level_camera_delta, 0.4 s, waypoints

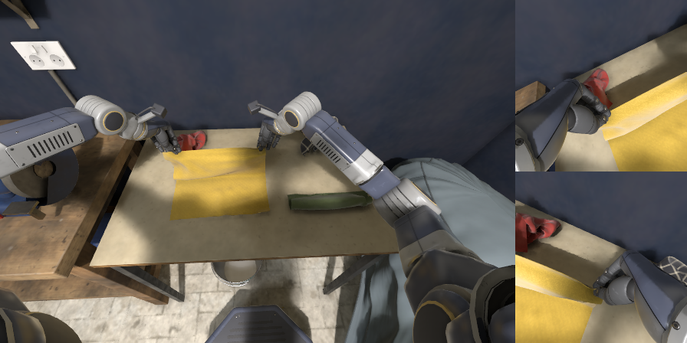R 11 470 503, -33 94 -8, -6 6 100, 0, tips 13 40 125, 20 49 125, 4 49 126, -13 47 121, -28 49 109. L -259 457 469, 28 96 -5, 6 -7 -100, 0, tips 15 -44 123, 23 -48 125, 4 -48 127, -13 -47 122, -28 -49 109. Base. Head -3 50. Camera 1402, 0 77 64, 100 0 0

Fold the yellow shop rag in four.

R504512464515500501500t504524490i500487495m500493496l500500500 L501512463514500502500t502482492i496511496m501507496l500500500 B500500500
